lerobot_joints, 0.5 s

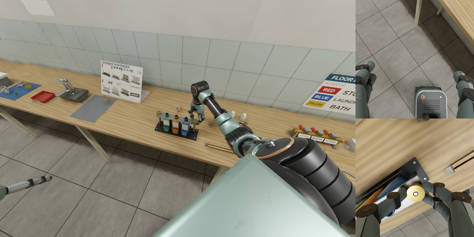R joints 24 34 80 32 -105 167, 514 -463 972, 0 0 -100, -99 -12 0, 23, tips 0 -20 145, 12 19 146, -12 20 146. L joints 17 29 126 35 -112 110, 501 301 1124, 42 -5 -91, -2 -100 5, 126, tips 0 75 145, 12 -74 147, -12 -74 147. Torso joints 833. Base. Head -35 47. Camera 119 -47 1595, 55 -39 -73, -58 -82 0
{"right_j1.pos": 23.5, "right_j2.pos": 33.8, "right_j3.pos": 79.9, "right_j4.pos": 32.0, "right_j5.pos": -105.1, "right_j6.pos": 167.3, "right_grip.pos": 18, "right_thumb_x.pos": 0.0, "right_thumb_y.pos": -20.4, "right_thumb_z.pos": 145.3, "right_index_x.pos": 11.5, "right_index_y.pos": 19.1, "right_index_z.pos": 146.4, "right_middle_x.pos": -11.5, "right_middle_y.pos": 19.5, "right_middle_z.pos": 146.3, "left_j1.pos": 16.8, "left_j2.pos": 28.9, "left_j3.pos": 126.1, "left_j4.pos": 34.7, "left_j5.pos": -112.3, "left_j6.pos": 109.8, "left_grip.pos": 100, "left_thumb_x.pos": 0.0, "left_thumb_y.pos": 75.1, "left_thumb_z.pos": 145.4, "left_index_x.pos": 11.5, "left_index_y.pos": -74.1, "left_index_z.pos": 146.5, "left_middle_x.pos": -11.5, "left_middle_y.pos": -74.1, "left_middle_z.pos": 146.5, "t1.pos": 833.4, "forward.pos": 0.0, "left.pos": 0.0, "turn_left.pos": 0.0, "pan.pos": -35.3, "tilt.pos": 47.1}

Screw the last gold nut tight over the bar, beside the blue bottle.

{"right_j1.pos": 23.0, "right_j2.pos": 33.9, "right_j3.pos": 80.6, "right_j4.pos": 32.0, "right_j5.pos": -104.9, "right_j6.pos": 129.2, "right_grip.pos": 23, "right_thumb_x.pos": 0.0, "right_thumb_y.pos": -23.4, "right_thumb_z.pos": 145.3, "right_index_x.pos": 11.5, "right_index_y.pos": 22.1, "right_index_z.pos": 146.4, "right_middle_x.pos": -11.5, "right_middle_y.pos": 22.5, "right_middle_z.pos": 146.3, "left_j1.pos": 16.8, "left_j2.pos": 29.0, "left_j3.pos": 126.1, "left_j4.pos": 34.7, "left_j5.pos": -112.3, "left_j6.pos": 109.8, "left_grip.pos": 100, "left_thumb_x.pos": 0.0, "left_thumb_y.pos": 75.2, "left_thumb_z.pos": 145.4, "left_index_x.pos": 11.5, "left_index_y.pos": -74.1, "left_index_z.pos": 146.5, "left_middle_x.pos": -11.5, "left_middle_y.pos": -74.1, "left_middle_z.pos": 146.5, "t1.pos": 833.4, "forward.pos": 0.0, "left.pos": 0.0, "turn_left.pos": 0.0, "pan.pos": -35.3, "tilt.pos": 47.1}
